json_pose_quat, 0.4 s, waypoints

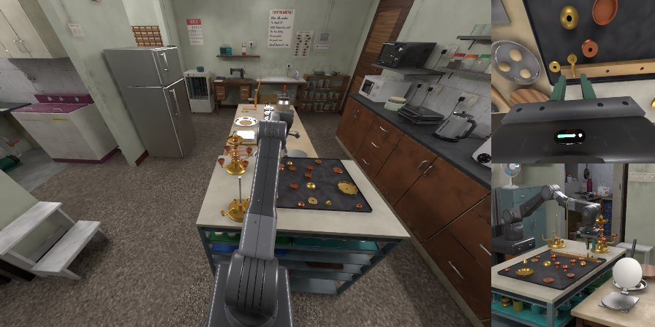R 788 -126 94, 0 13 -99, -100 -2 0, 28. Base. Camera -80 6 679, 79 6 -62, 7 -100 0
{"arm": {"position": [0.788, -0.126, 0.094], "rotation": [0.044, -0.711, 0.700, 0.046], "gripper": 0.028}, "base": [0.000, 0.000, 0.000]}

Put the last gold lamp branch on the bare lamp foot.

{"arm": {"position": [0.787, -0.125, 0.038], "rotation": [0.041, -0.708, 0.703, 0.043]}}
